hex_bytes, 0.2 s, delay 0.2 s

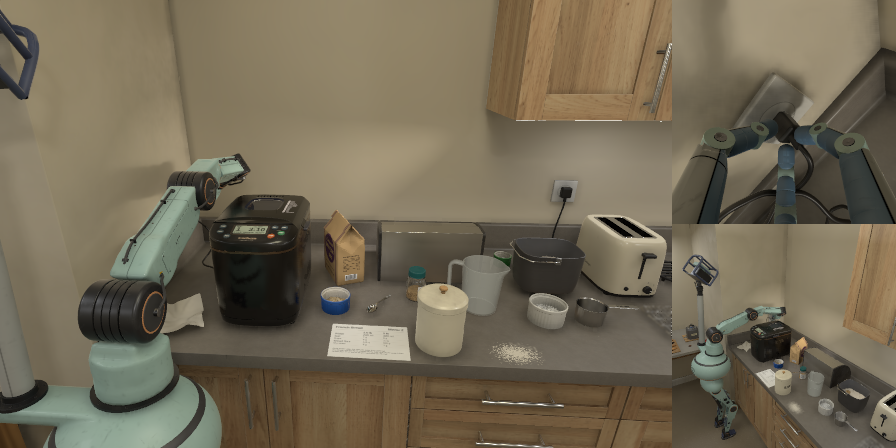R -542 478 1424, -80 57 18, 59 80 9, 21, tips 0 -16 147, 10 15 145, -18 13 148. Base. Camera 699, 0 37 93, 100 1 0

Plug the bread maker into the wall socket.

80A81D8608377EE7FFDFC8007AB80386880A8047D081B802800804807
